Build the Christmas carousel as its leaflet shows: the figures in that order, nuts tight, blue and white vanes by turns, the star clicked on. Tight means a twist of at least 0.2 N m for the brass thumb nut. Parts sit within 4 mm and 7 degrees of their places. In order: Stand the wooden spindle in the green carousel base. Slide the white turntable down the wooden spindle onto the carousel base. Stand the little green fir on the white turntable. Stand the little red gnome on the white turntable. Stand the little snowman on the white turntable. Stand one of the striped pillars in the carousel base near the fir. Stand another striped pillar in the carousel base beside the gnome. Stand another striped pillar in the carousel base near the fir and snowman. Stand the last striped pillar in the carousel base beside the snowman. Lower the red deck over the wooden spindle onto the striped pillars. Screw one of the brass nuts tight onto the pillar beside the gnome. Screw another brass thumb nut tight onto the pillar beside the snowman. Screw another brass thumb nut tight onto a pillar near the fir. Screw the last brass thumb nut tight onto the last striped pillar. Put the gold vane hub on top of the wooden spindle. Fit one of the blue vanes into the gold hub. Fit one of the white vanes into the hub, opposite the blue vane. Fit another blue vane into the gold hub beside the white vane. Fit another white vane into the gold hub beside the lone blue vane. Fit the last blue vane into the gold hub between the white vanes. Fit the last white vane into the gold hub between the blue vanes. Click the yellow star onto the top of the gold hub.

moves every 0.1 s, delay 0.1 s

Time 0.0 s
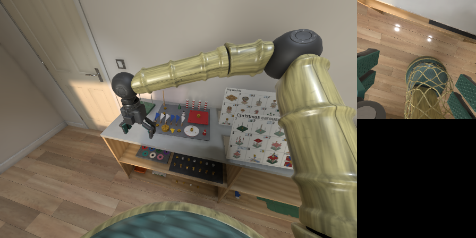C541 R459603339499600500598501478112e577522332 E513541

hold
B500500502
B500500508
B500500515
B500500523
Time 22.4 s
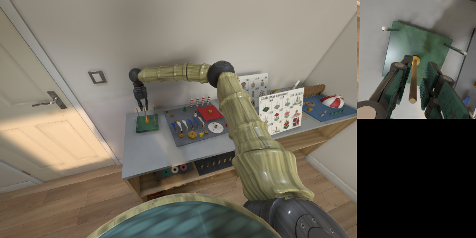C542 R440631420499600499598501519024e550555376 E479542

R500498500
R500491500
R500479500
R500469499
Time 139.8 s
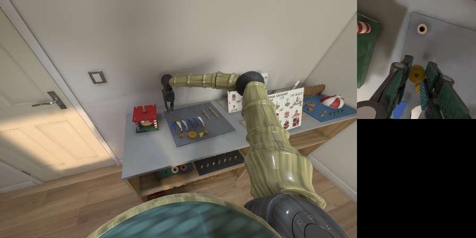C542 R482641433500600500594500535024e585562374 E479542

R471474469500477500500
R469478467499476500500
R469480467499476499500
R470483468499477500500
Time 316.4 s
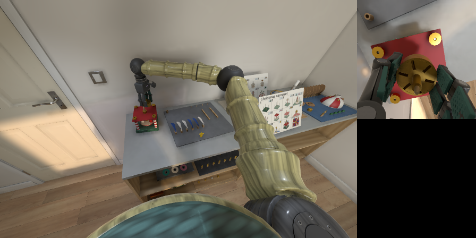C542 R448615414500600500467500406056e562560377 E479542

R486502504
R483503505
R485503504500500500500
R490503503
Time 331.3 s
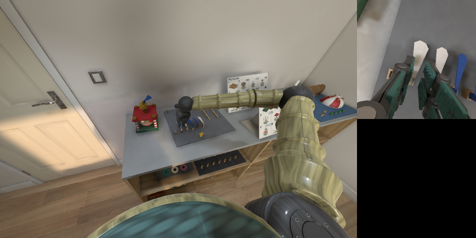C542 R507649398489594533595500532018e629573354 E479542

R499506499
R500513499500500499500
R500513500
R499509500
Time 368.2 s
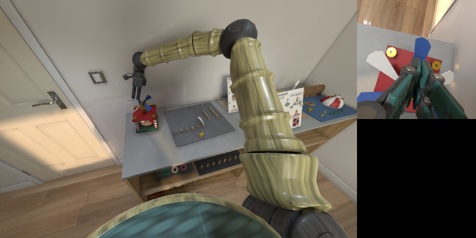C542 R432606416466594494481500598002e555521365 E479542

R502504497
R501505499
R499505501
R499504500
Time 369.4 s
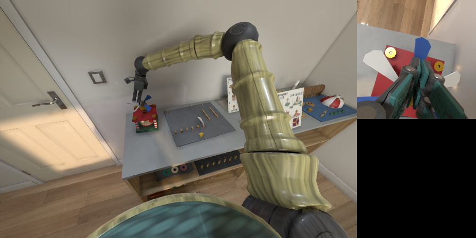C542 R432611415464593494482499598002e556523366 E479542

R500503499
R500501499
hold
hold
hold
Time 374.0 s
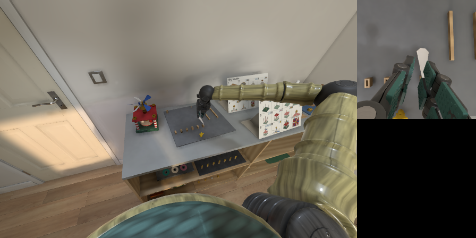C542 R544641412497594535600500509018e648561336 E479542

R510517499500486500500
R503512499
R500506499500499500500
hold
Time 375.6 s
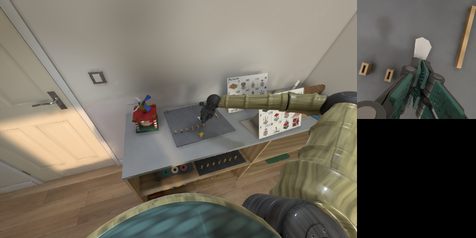C542 R549655412489594533595500532002e653567331 E479542

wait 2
R500499500
R500496500
R499485500
R498474500
R496465500500502500500
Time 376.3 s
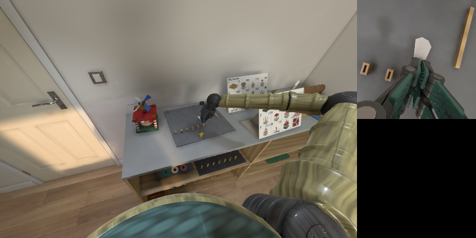C542 R549652412489594533595500532002e653566331 E479542

R491462500500504500500
R479462501500510499500
R467463502500516499500e473479526
R459468503500519499500
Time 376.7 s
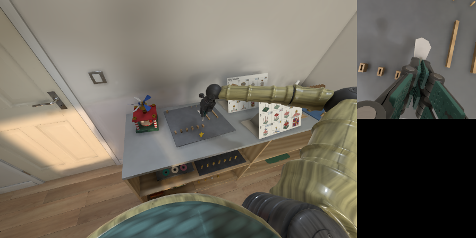C542 R545636412491594534597500524002e651561333 E479542

R455474503500521500500
R453478503500523500500
R452480503500523500500
R451482502500523500500
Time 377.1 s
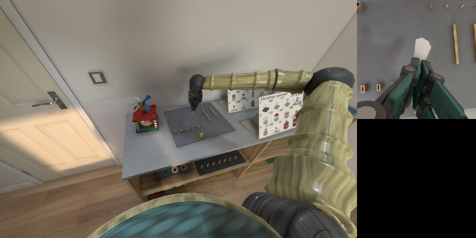C542 R526624413503594534600500493002e633549347 E479542

R451483502501523500500
R451483502501523499500e442482526
R450483502500524500500
R451484502500524500500
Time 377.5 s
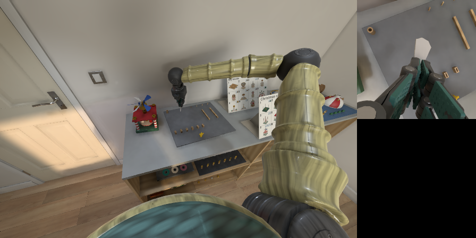C542 R505617415515594531591500458002e608539360 E479542

R451483502501523500500
R451484502501523500500
R451484502501523500500
R451485502501523500500
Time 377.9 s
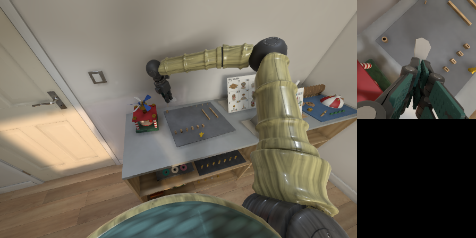C542 R484609415525594524570499429002e582532367 E479542

R451485502501523500500e442498506
R452487502501523500500
R455492502501522500500
R462497501501518500500
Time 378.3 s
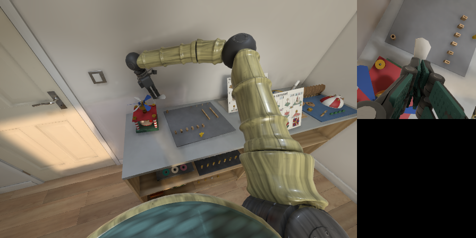C542 R462603416532594513540499408002e556530370 E479542

R471502501501514501500
R483507500500508501500
R493510500500503500500
R499507500
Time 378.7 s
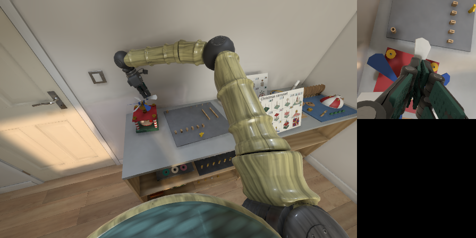C542 R449604417534594506519500402002e540533370 E479542

hold
hold
hold
R498502502500501499500
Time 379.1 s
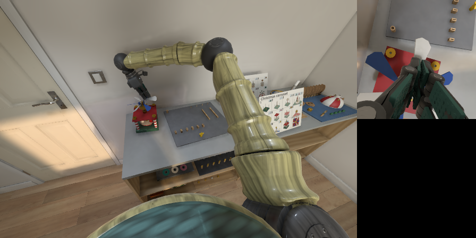C542 R449606417534594506519500402002e540533370 E479542

R496504504501501497500
R497505502
R498505500
R501504500
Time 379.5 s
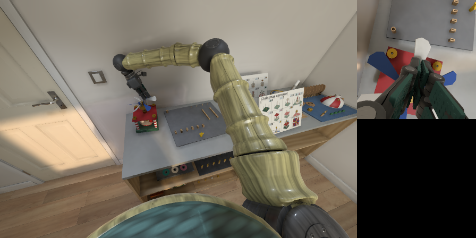C542 R448607418537593507518500402002e537534370 E479542

R501504500
hold
hold
hold
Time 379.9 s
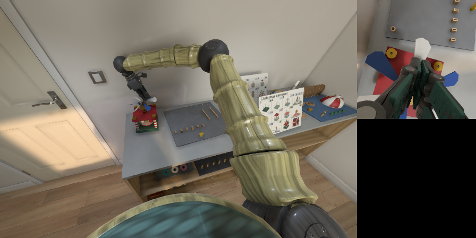C542 R448609418537593507518500402002e537535370 E479542

hold
R500504500
R500509500
R500510500
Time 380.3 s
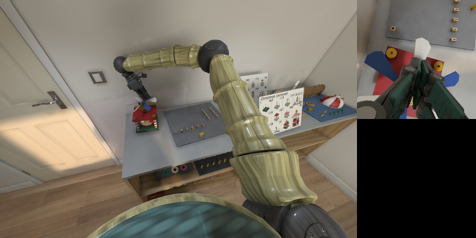C542 R448610418537593507518500402002e537535370 E479542

R500507500
R500503500500500501500
hold
hold
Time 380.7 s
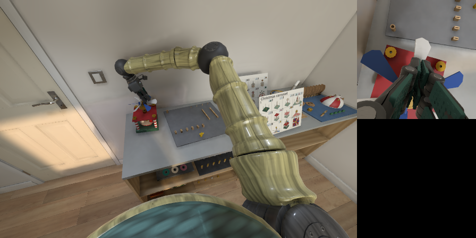C542 R448613418536593507518500402002e537537371 E479542

hold
R500500499500500500510
R500500499500500500503
R500499500
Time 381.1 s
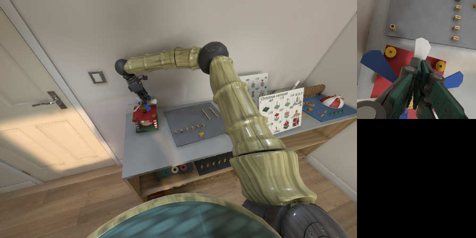C542 R448613418536593507518500402009e537537371 E479542

hold
R502492499
R506479497
R518478493500499502518
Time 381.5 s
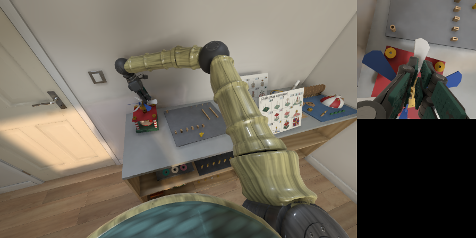C542 R449610418536593507518500402008e538536370 E479542

R536491487499499504500
R549504485498499505500
R552512485498499505500
R551516484498499505500
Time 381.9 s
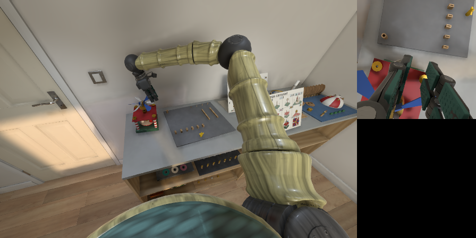C542 R465607412530595507520501402026e555531370 E479542

R549516482498499505500e563511496
R549517482498498505500
R550519484498498505500
R549519484498499505500
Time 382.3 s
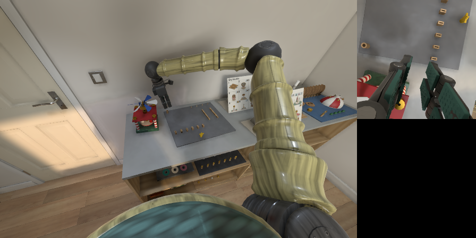C542 R489616404521598506523501403026e589537366 E479542

R548517483498499505500
R549517482498499505500
R549518483498499505500
R549518484497499505500
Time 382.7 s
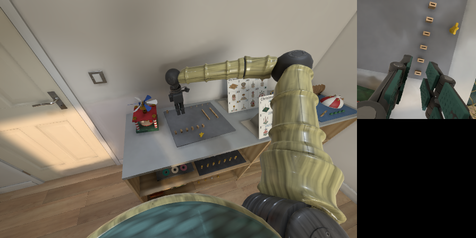C542 R508623398514599504524501403026e609542361 E479542

R548518484498499505500e554525472
R547519483498499505500
R546521483498499505500
R543524485498499504500
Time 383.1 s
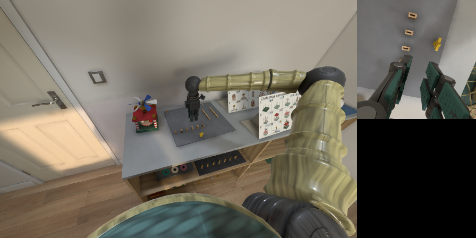C542 R529631391506600502526500403026e633551348 E479542

R538527487498499503500
R530528490499499503500
R521528492499499502500
R512524495
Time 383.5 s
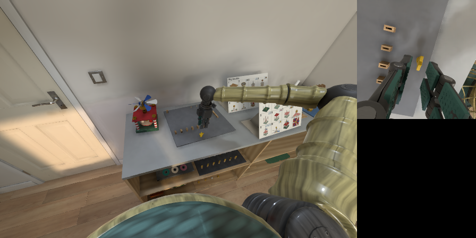C542 R545643386500600500527500404026e649561335 E479542

R505518498
R501510499
R500504499
hold
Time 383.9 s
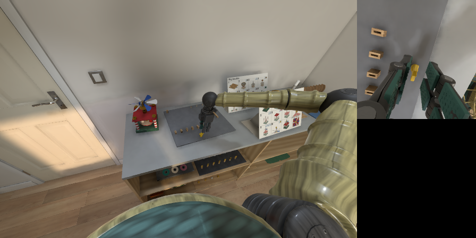C542 R547650385500600500528499404026e652564333 E479542

hold
R499508500
R500517499
R500521499
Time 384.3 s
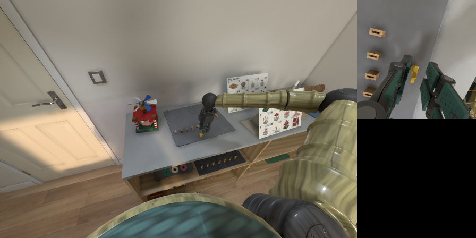C542 R547653385500600499528499404026e651565334 E479542

R500520500
R499515499
R499509499
R500504499
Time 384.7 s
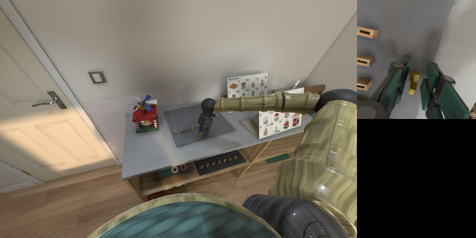C542 R547661385500600499528499404026e650566335 E479542

R500501500
hold
R499500500501500500474
hold
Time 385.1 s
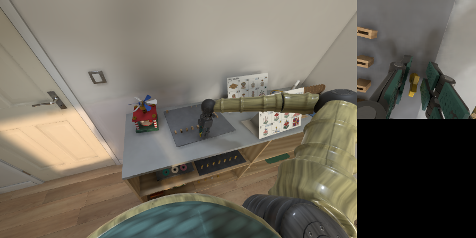C542 R547662385500600500528500404026e650566335 E479542

hold
hold
hold
hold
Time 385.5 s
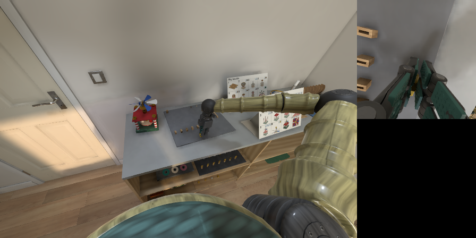C542 R547661385500600500528500404008e650566335 E479542

R500501500
hold
R499498500e502503499
R495484502
R488469504
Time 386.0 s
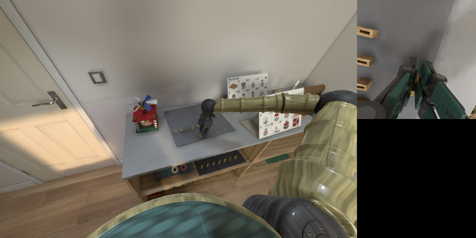C542 R547661385500600500528500404008e650567335 E479542

R476461507500501500500
R466462510
R459466513499501500500
R456470514
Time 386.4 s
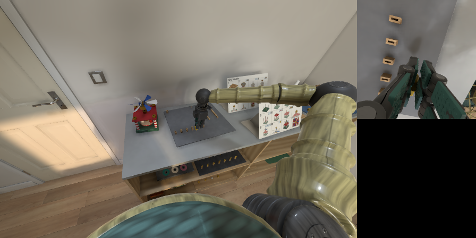C542 R536645389500600500527500404008e645561340 E479542

R454473514500501500500
R453475514501502500500e461483526
R452477515e460487525
R453478515500501500500
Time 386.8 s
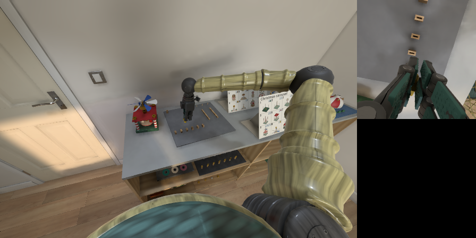C542 R516633395500600500525500403008e628552352 E479542

R452478516500501500500
R452477515501502501500
R452477515
R452477515501501500500
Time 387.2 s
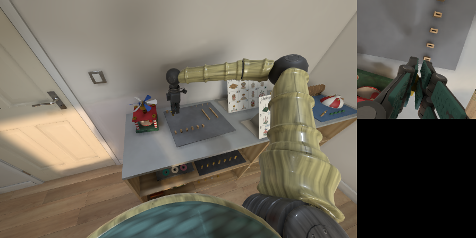C542 R495623402500600500522500403008e609545362 E479542

R452478515500501500500
R452478515
R452478515501501501500
R453478515501502500500
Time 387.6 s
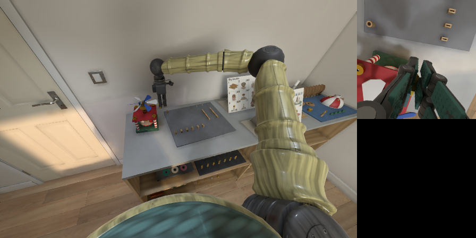C542 R474613409500600499521499402008e588539368 E479542

R453479514501502500500e454495507
R454481514
R461486512
R469490510501501501500
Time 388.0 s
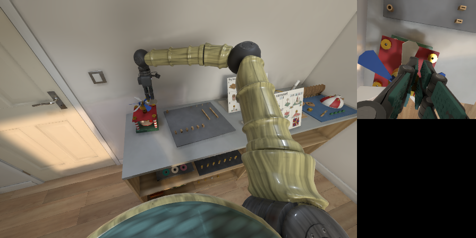C542 R454604415500600499519499402008e567537371 E479542

R480497506
R490503503
R496504502
R499501501
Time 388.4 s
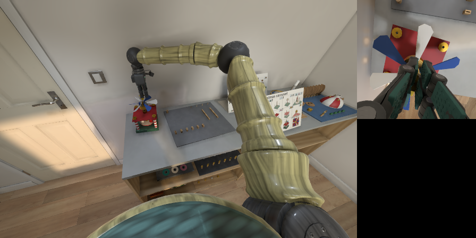C542 R446604418500600500518500402008e556537372 E479542

hold
hold
hold
hold
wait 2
